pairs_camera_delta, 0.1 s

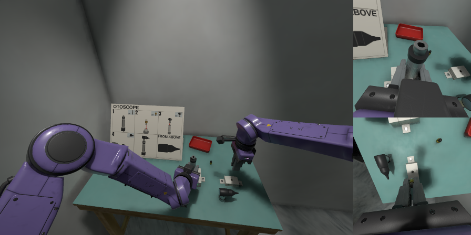R 255 210 583, -1 84 55, 7 -55 84, 11. L 75 233 631, 36 -6 93, 91 22 -34, 30. Camera 615, 0 -84 -54

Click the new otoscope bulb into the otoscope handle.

R: position x=-22 y=-52 z=-31 rotation rx=-0.3 ry=+0.1 rz=+0.0 grip=-11 | L: position x=+0 y=+0 z=+0 rotation rx=-0.1 ry=+0.0 rz=-0.1 grip=-10
